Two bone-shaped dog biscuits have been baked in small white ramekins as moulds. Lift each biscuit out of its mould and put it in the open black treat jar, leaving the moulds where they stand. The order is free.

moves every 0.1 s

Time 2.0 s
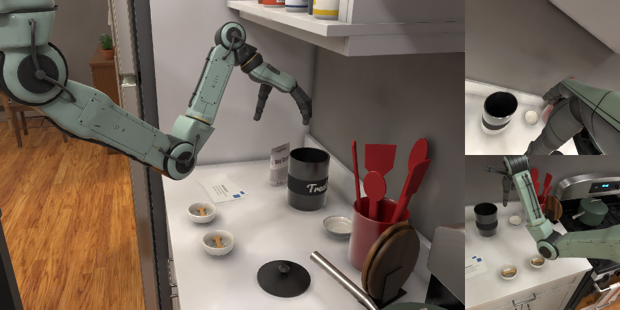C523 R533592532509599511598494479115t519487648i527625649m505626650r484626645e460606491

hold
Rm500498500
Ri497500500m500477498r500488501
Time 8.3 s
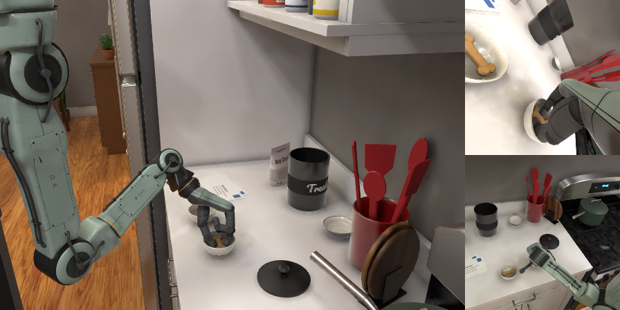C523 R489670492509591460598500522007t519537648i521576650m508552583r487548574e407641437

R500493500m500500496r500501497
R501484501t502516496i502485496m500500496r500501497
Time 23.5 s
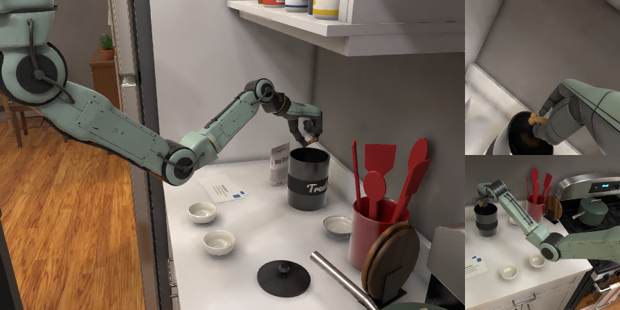C523 R561623564529595510590470532010t520536649i521576650m508555575r487552567e461608488

R503514500496501513500t501509498
R504516500495500515500
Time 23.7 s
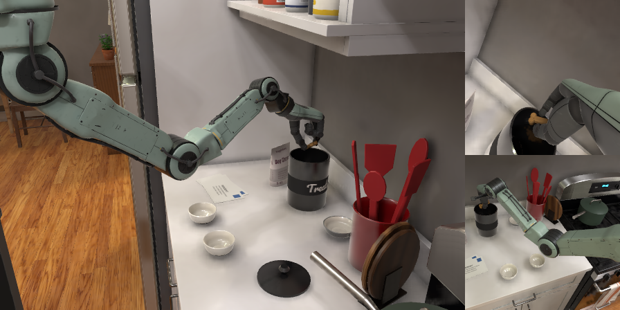C523 R561626564519598507593479531010t520536649i521576650m508555575r487552567e464604490

R503519500494500516500i501491497
R501526500495500513500t502511497i502489497
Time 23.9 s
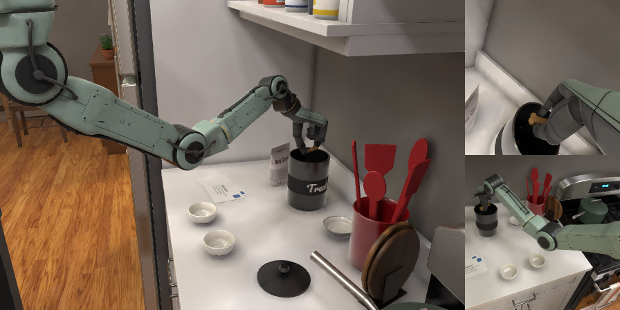C523 R561631564507600502594492532010t520536649i521576650m508555575r487552567e468597492

R501534500497500508500t502513496i502487496
R500540500499500504500t502515496i502485496
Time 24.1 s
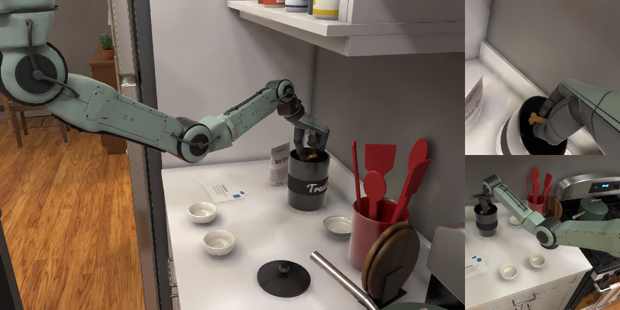C523 R561638563500600499595500532010t520536648i521576650m508555575r487552567e470594493

R500542500t502517495i503483495
R500543499t502519495i503481494
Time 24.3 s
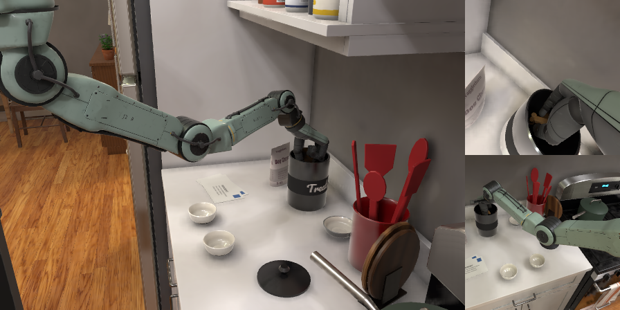C523 R561647564499600499595501532009t520537648i521576650m508555575r487552567e470594493

R500540499
R500531500
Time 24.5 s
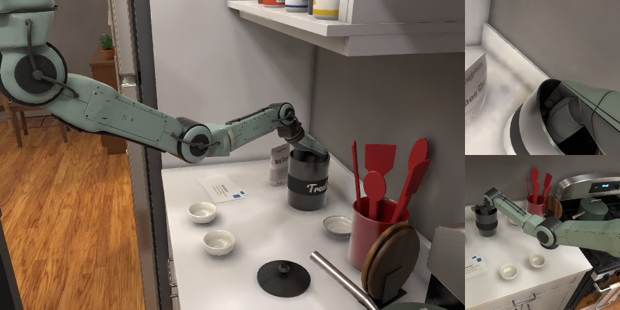C523 R561656563499600499595502532009t520537649i521576650m508555575r487552567e470595493

R500520500t501514496i502486496
R500510500t501505499i501495499
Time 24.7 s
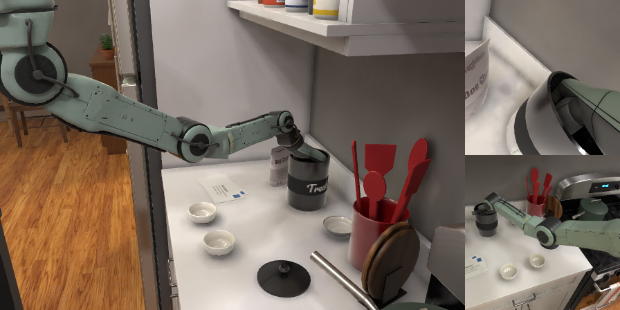C523 R561661564499600499595501532009t520537649i521576650m508555575r487552567e470594493

Rt500499500i500501500
hold
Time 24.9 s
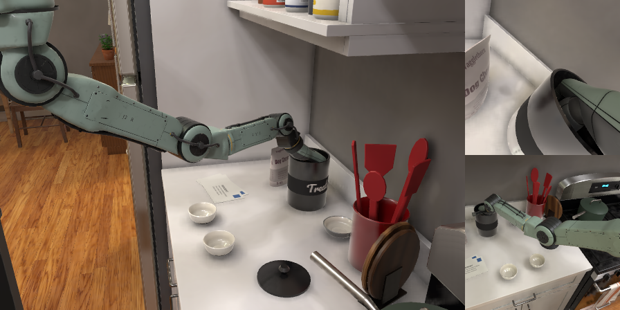C523 R561662563499600499595501532010t520536649i521576650m508555575r487552567e470595493

Rt500499500
Ri500500499
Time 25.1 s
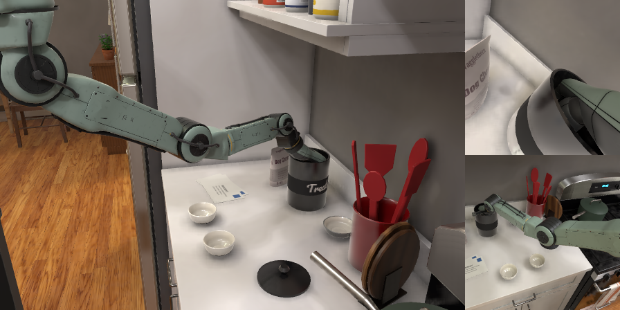C523 R561662563500600500595501532012t520535649i521578650m508555575r487552567e470595493

Rt500497500i500502500
Rt500496500i499504500
